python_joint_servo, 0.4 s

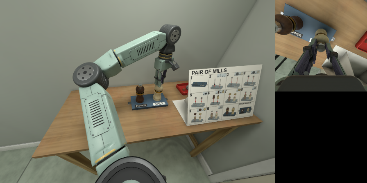R joints -24 109 71 93 69 107 79, 662 -217 1019, 0 0 -100, 42 -91 0, 24. Torso joints 602. Base. Head -9 41. Camera 239 -13 1339, 74 -12 -66, -16 -99 0
arm.servo_j([-0.416, 1.903, 1.237, 1.630, 1.200, 1.865, 1.384])
arm.gripper.move(0.024)
torso.move(0.602)
base.move(0.000, 0.000, 0.000)
head.move(-0.160, 0.721)

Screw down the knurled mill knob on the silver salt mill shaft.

arm.servo_j([-0.406, 1.882, 1.220, 1.627, 1.219, 1.888, 2.285])
arm.gripper.move(0.016)
head.move(-0.159, 0.720)
